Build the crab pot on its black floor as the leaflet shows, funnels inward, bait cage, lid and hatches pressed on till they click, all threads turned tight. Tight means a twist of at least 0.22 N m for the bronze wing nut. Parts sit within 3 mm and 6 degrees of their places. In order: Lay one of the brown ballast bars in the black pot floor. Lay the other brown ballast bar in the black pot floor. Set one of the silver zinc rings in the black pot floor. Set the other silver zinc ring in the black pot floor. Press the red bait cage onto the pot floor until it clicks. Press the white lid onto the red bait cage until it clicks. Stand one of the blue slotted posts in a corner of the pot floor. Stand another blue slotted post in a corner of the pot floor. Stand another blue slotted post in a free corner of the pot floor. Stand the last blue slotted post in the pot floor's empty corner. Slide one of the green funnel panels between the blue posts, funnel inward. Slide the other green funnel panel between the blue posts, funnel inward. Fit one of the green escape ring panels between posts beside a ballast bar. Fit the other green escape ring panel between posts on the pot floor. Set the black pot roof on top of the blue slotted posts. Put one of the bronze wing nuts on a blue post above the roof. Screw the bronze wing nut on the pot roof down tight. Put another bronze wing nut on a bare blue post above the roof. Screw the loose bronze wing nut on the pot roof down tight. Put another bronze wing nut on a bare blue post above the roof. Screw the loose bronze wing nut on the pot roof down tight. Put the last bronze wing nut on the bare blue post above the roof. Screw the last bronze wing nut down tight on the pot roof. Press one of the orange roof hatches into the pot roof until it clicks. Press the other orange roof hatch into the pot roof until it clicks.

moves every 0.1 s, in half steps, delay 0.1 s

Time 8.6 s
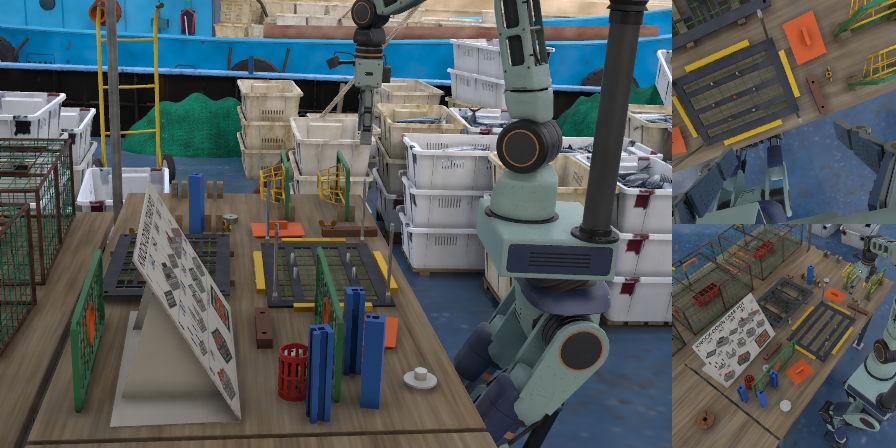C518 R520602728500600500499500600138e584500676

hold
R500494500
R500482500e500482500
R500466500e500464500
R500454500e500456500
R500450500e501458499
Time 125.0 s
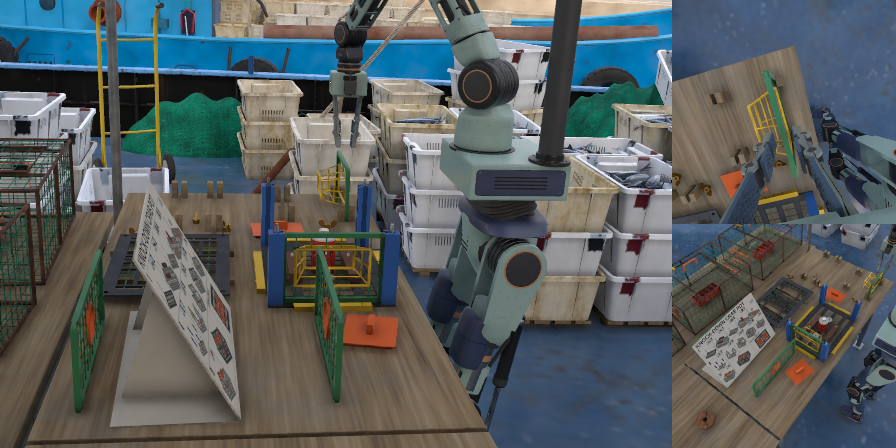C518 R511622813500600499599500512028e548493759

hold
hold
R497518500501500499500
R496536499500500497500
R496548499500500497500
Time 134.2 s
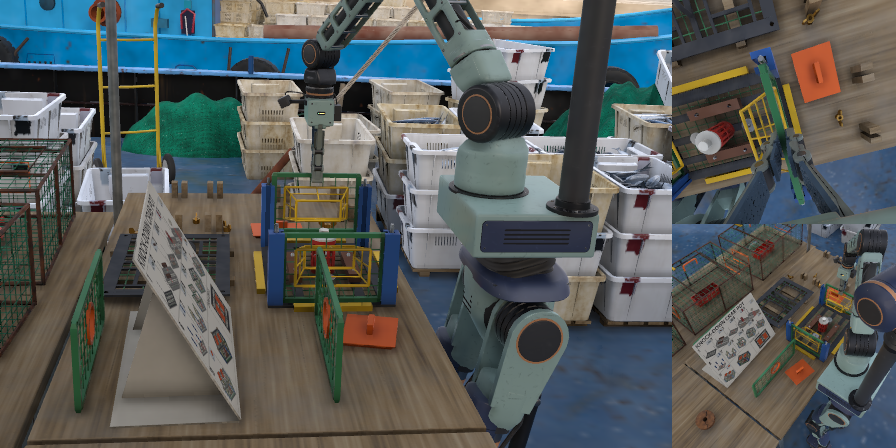C518 R494627734501600500488500599008e538500682

R500530500
R500524500
R501518499
R500508500
R500504500
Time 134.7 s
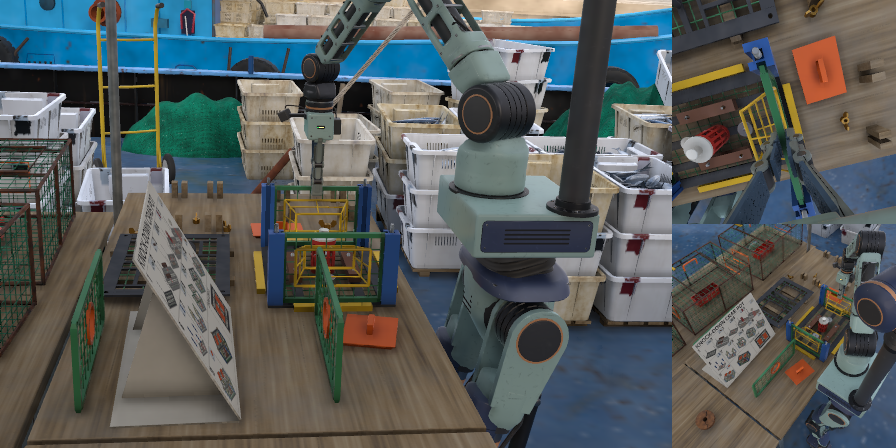C518 R494634733501600500488500599008e536504684

hold
hold
R500504500500500500512
hold
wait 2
R500500500
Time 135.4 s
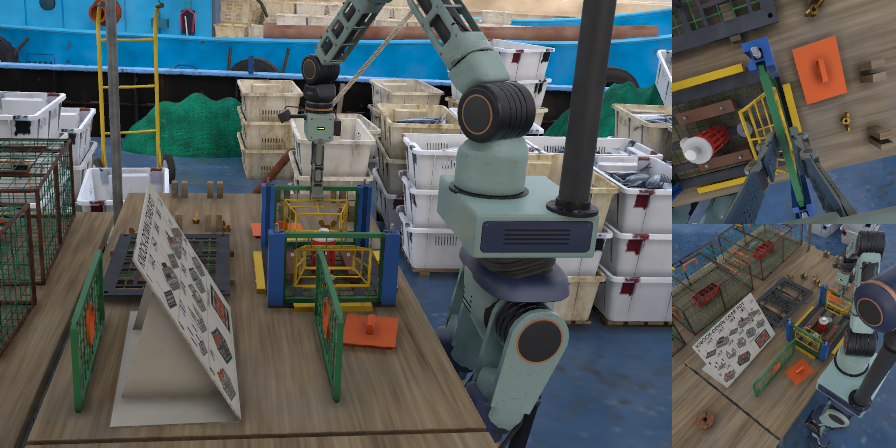C518 R494635733501600500488500599021e536504685

hold
R500488500
R500468500
R500452480500504500500
R500446446500514500500
R501452411500522500507
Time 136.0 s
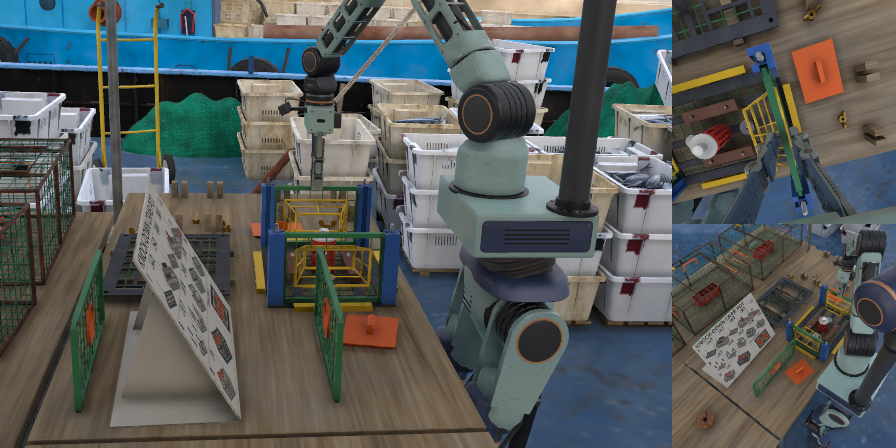C518 R494629732501600500489500599021e537501682

R500460391500528500500
R499470381499532499500
R500476377499534499500
R500484377499534499500
R502490376499534499500
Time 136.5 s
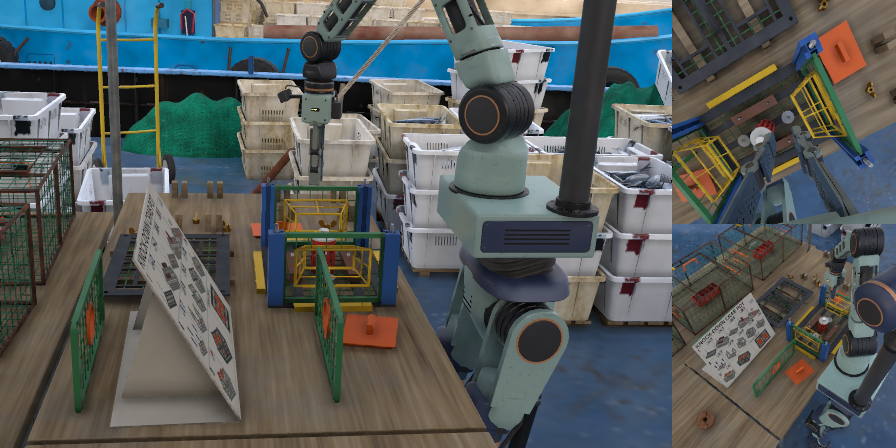C518 R494619704500600501515499599028e542488662

R500496377499534499500
R500502377497536500500
R502508376497538500500
R503512377499538499500
R505514376499540499500
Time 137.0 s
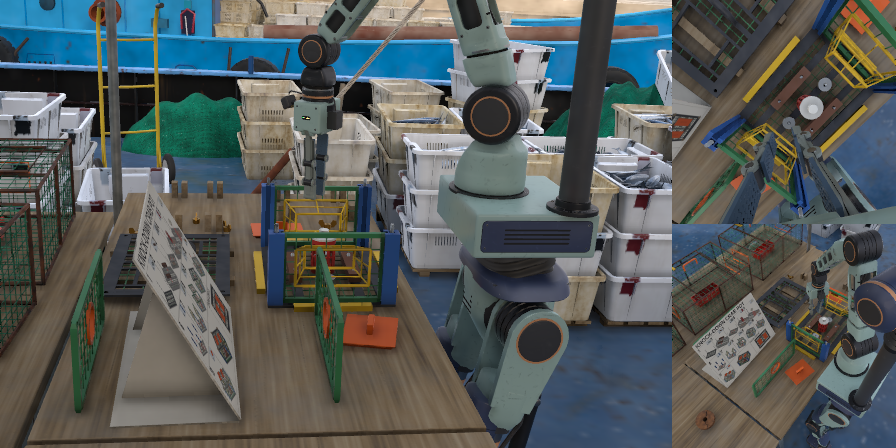C518 R494618670501600501547499588028e548483646

R506516377499540501500
R509518380499542501500
R512516377497544500500
R512514380497546500500
R515510377497546500500
